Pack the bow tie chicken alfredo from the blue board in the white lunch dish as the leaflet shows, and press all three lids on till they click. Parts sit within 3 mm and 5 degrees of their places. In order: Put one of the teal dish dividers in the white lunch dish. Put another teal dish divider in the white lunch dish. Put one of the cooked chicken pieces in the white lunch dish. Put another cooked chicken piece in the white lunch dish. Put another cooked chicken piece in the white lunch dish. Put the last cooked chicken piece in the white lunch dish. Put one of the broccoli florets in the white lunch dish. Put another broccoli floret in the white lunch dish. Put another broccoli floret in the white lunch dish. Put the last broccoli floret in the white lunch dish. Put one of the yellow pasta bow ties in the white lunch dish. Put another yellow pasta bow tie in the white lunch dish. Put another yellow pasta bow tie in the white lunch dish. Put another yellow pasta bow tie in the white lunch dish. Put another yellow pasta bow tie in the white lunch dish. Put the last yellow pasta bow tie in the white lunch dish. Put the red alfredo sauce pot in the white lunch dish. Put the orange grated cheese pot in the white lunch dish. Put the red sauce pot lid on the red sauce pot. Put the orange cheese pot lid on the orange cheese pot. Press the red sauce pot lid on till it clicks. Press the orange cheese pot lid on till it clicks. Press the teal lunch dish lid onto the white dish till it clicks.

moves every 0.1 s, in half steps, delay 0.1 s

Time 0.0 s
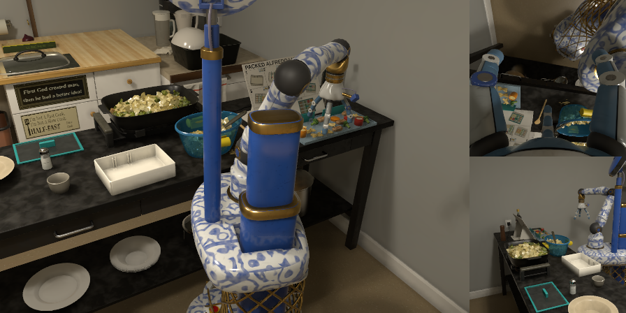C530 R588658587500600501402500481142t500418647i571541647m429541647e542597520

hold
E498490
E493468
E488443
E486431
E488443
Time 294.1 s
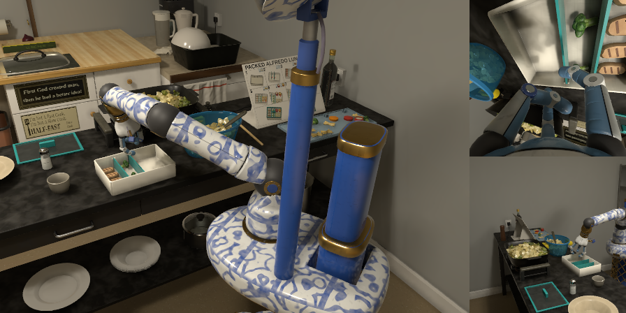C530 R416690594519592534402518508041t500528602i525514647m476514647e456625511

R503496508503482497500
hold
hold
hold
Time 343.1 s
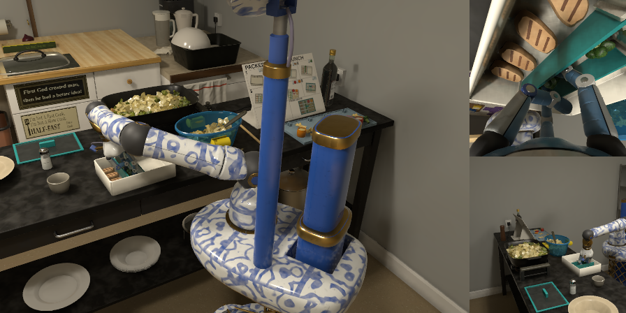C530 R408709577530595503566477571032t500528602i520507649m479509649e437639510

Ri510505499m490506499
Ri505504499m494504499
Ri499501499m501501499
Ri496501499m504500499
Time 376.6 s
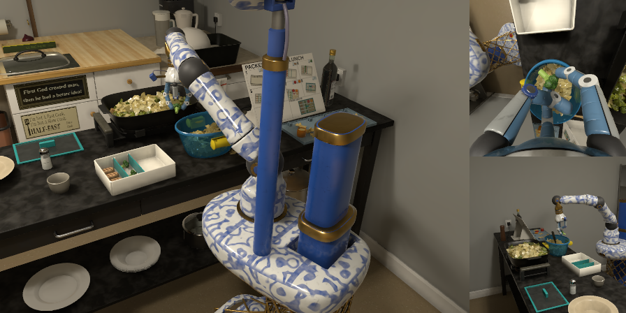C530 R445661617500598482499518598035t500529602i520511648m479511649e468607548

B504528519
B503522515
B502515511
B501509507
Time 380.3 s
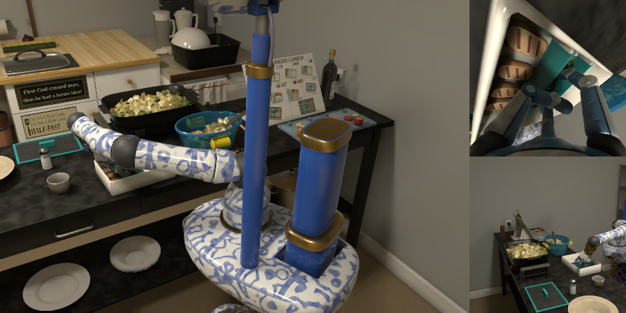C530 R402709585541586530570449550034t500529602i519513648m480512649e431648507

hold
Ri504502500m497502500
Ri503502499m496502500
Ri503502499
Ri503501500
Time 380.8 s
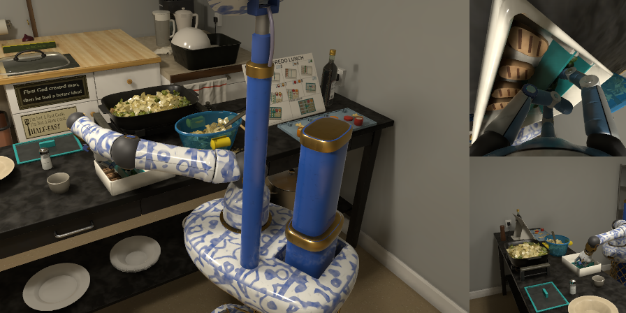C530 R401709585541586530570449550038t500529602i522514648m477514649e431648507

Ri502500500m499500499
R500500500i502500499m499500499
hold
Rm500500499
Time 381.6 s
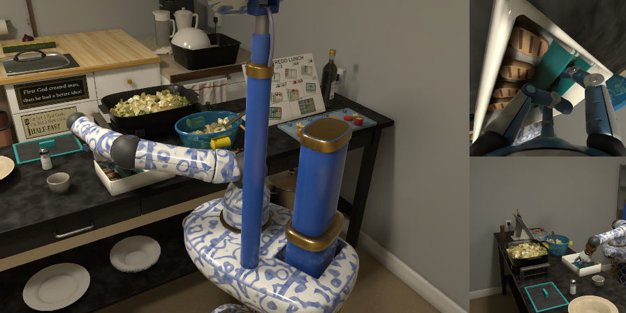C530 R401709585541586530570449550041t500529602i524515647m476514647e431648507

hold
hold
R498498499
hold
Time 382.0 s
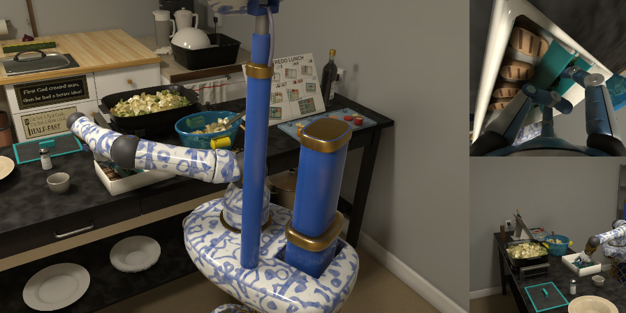C530 R401709585541586530570449550041t500529602i524515647m475514647e431648507

R500500500
hold
R502494501
R503468500
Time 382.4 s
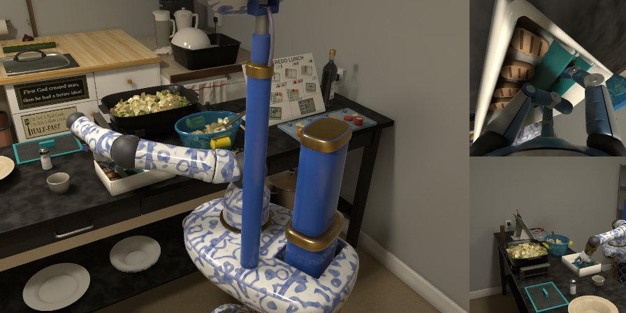C530 R401709585541586530570449550041t500529602i524515647m476514647e431648507

R508444499498500503500
R525438497487500520500
R542450495472500539500
R553466491464500548500e539394495
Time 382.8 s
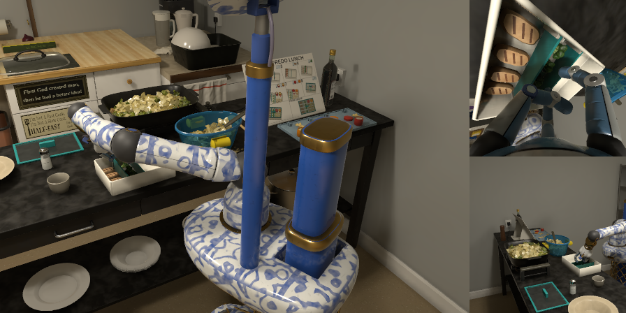C530 R405698584528594521576465554041t500529602i524515647m476514647e434634505

R555482492466500547500
R545492495474500536500
R534494496481500524500
R518498496489500511500
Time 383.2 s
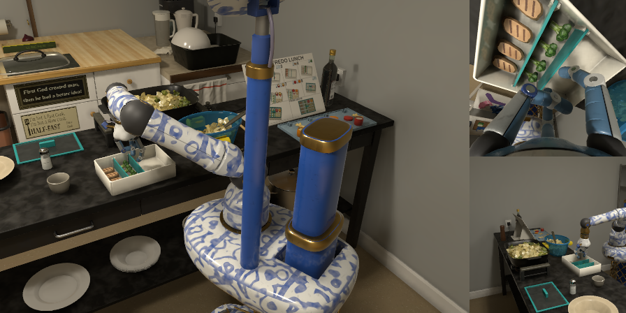C530 R414695583503600504581495558041t500529602i524515647m475514647e442618507

hold
hold
hold
hold
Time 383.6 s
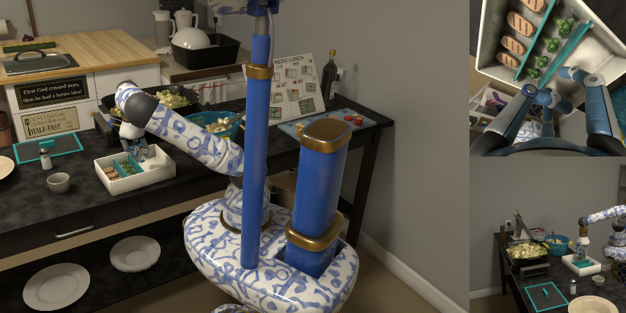C530 R415695582500600500581500559041t500529602i524515647m475514647e443617508

R502466514500492500500
R501432528500484500500
R502410540500476500500
R501406541500470500500e521476542
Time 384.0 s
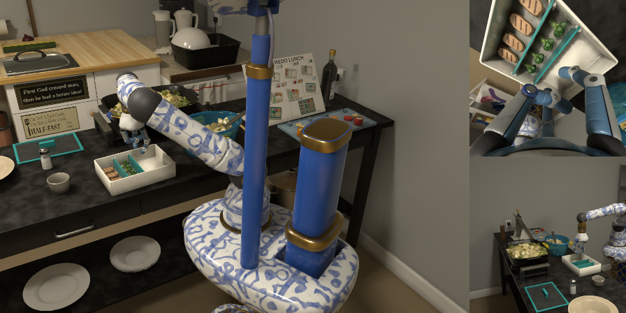C530 R415683587500600500574500567041t500529602i524515647m475514647e446613512

R501404541500468500500e521480545
R502406540499470502500e520484549
R502424532499478502500
R500448523500486500500
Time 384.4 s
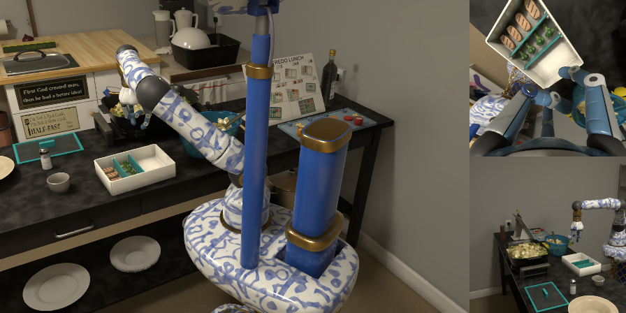C530 R416665595500600500559500581041t500529602i524515647m475514647e450609522

R499474512500492500500
hold
hold
hold
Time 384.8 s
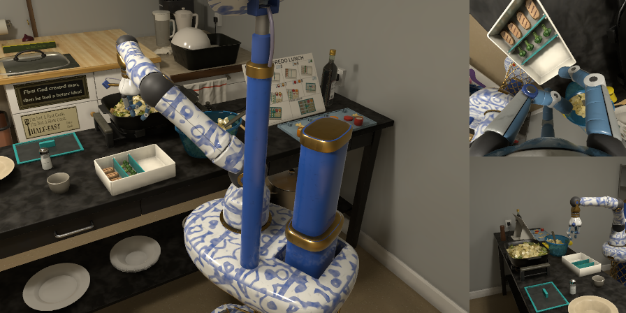C530 R415661597500600500556500583041t500529602i524515647m475514647e451609524

hold
Ri494496500m506496500
hold
hold
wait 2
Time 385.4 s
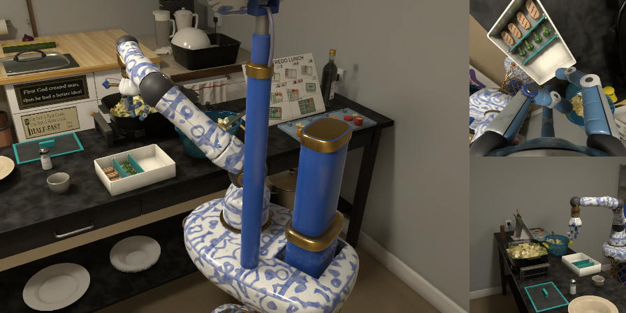C530 R415661597500600500556500583032t500529602i519511647m481510647e451609524

hold
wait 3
B500499498
B498493490
B496485479
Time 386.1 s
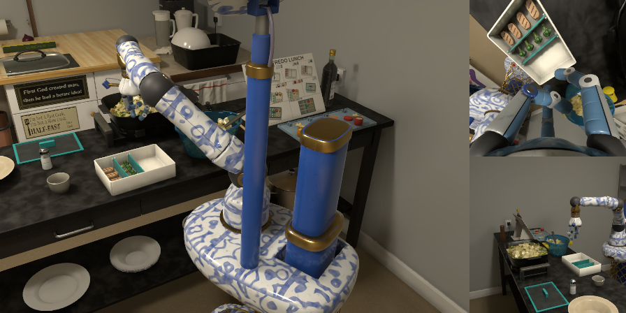C530 R416661597500600500557500582032t500529602i519511647m481510647e452609525

B493477468
B491471458
B489465448
B487459439
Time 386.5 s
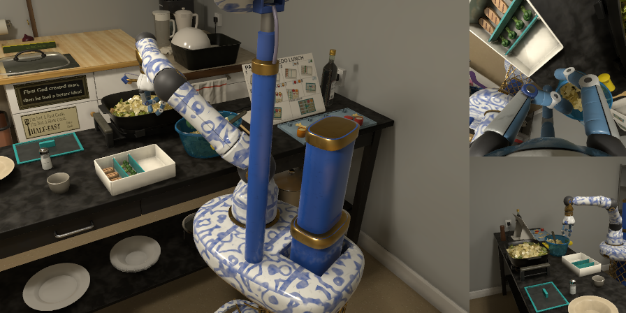C530 R436661614500600500565500576032t500529602i519511647m481510647e466609541

B485453433
B483450428
B482448425
B482447423
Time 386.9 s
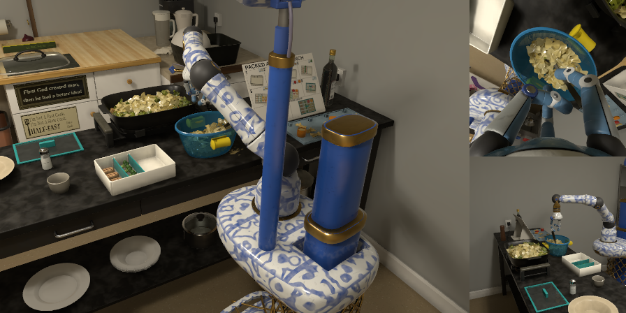C530 R479661642500600500579500561032t500529602i519511647m481510647e494609564

B482446422
B482448424
B483451429
B485454434
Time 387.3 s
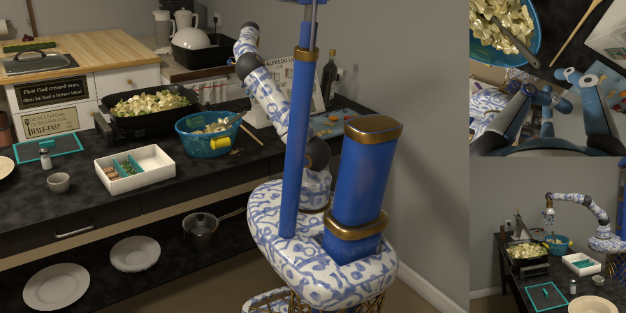C530 R532661661500600500591500542032t500529602i519511647m481510647e529609581

B487458440
B489465448
B491471457
B493478469
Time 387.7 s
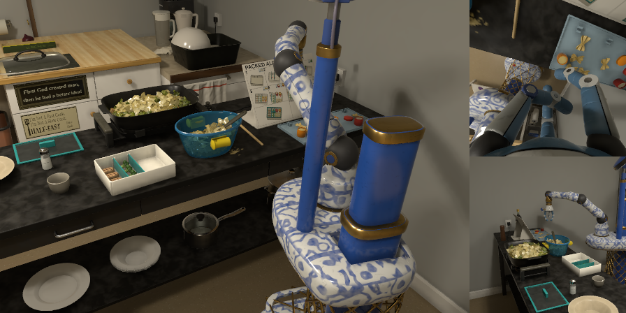C530 R574661667500600500596500527032t500529602i519511647m481510647e556609589

B496485480
B498493490
hold
hold
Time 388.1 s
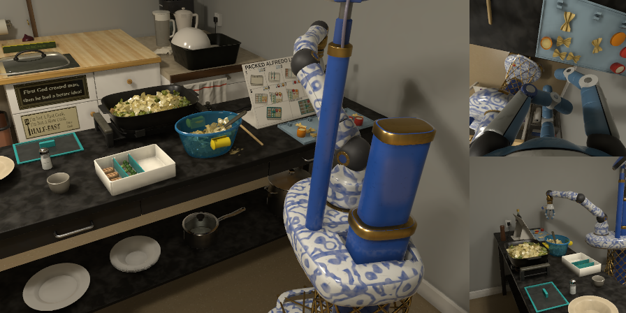C530 R587661667500600500598500522032t500529602i519511647m481510647e563609590

hold
hold
hold
R507526507500494498500
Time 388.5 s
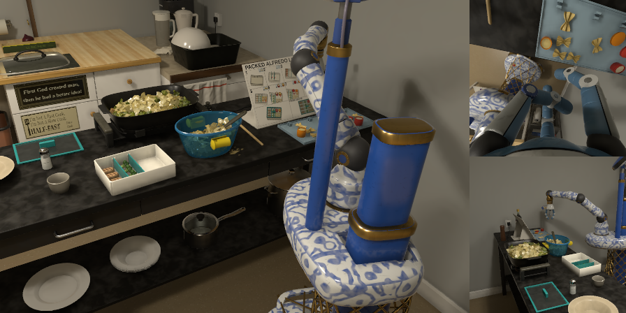C530 R586661667500600500598500522032t500529602i519511647m481510647e562609590

R513552515500486498500
R516572523502478496500
R518578525503472494500
R518582525503468494500
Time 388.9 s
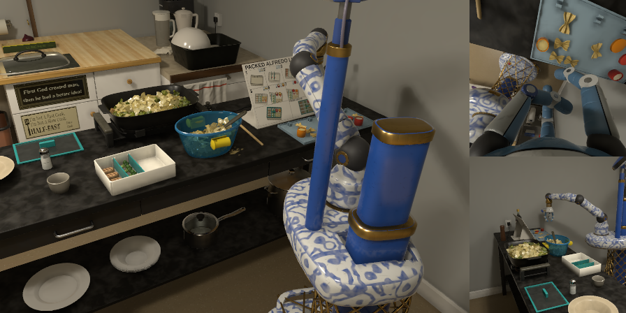C530 R589675671503600501593497536032t500529602i518511647m481510647e562613594

R518582525503468494500e492532521
R518580523503472494500e492534521
R516576521504474496500e496532518
R513558517504482498500
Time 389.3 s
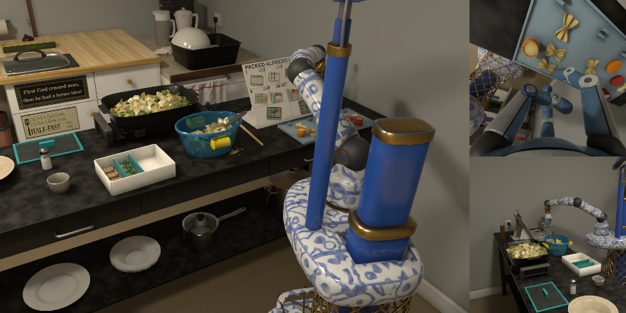C530 R593690676506600503585493553032t500529602i518511647m481510647e561620599

R511538511504490498500
R504518506
hold
hold
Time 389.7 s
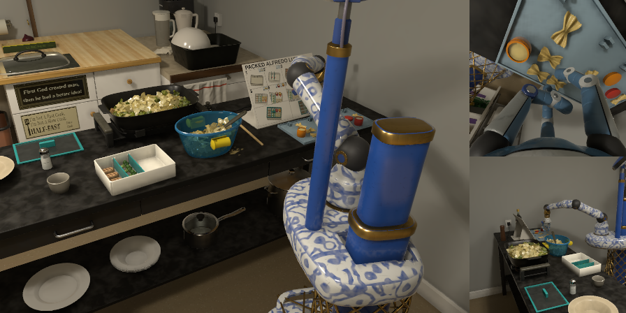C530 R595697678507600505581491558032t500529602i518511647m481510647e561622600

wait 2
R500500500
hold
R502500500
hold
